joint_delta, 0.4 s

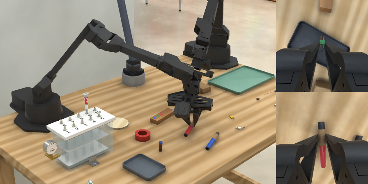R joints 38 39 70 11 66 95, 463 -112 27, -3 19 -98, 88 48 6, 15. L joints 57 22 97 15 42 153, 300 27 54, 4 -39 -92, -96 -26 7, 10. Camera 1436 -1163 793, -70 58 -41, 64 77 0

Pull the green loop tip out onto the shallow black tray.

R498519484507512483490 L513517528491479510490
